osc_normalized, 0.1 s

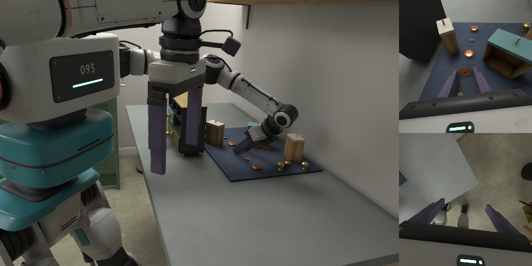R 430 -97 260, 0 0 -100, 0 -100 0, 128. L 419 505 26, -58 37 -72, 53 85 0, 45. Base. Camera 651 -564 497, -33 87 -36, 92 38 6

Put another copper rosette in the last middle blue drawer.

[0.000, 0.000, 0.000, 0.000, 0.000, 0.000, -1.00, 0.000, 0.000, 0.000, -0.004, -0.004, 0.001, 0.65, 0.000, 0.000, 0.000]
